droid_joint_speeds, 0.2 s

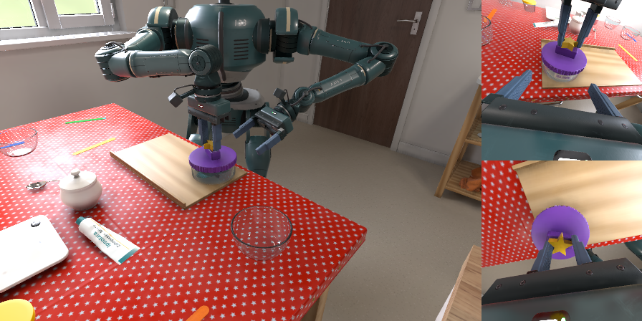R joints 83 11 -80 81 -98 97 109, 480 7 853, 0 1 -100, -64 -77 0, 38. L joints 70 68 -100 129 18 -13 -129, 418 104 830, 52 -74 -43, -82 -58 0, 110. Torso joints 287. Base. Camera 1167 128 1196, -87 -5 -50, -6 100 0

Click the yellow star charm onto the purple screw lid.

[0.00, 0.00, 0.00, 0.00, 0.00, 0.00, 0.00, 1.00, -0.01, 0.00, 0.00, 0.00, 0.00, 0.00, 0.00, 0.00, 0.001, 0.000, 0.000, 0.00]
